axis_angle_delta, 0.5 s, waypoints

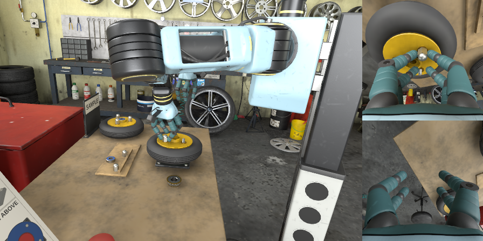R 445 -166 171, 0 0 -100, 3 100 0, 58, tips 18 -37 131, 19 37 131, -19 37 131, -19 -37 131. L 371 120 102, 0 -26 -97, 100 0 0, 15, tips 19 15 131, 19 -16 131, -19 -15 131, -19 14 131. Base. Camera -8 779 426, 42 -84 -34, -89 -46 5

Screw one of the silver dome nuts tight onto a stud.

right position: 0.0 0.0 0.0; gripper: 5.8; thumb: 0.0 -0.1 0.0; index: 0.0 0.0 0.0; middle: 0.0 0.0 0.0; ring: 0.0 -0.1 0.0
left position: -0.6 0.2 -0.1; rotation: 0.00 0.00 -1.00 23.8; gripper: 0.0; thumb: 0.0 -2.6 -1.5; index: 0.0 3.7 -2.3; middle: 0.0 3.7 -2.4; ring: 0.0 -3.7 -2.4
base: 0.0 0.0 0.0
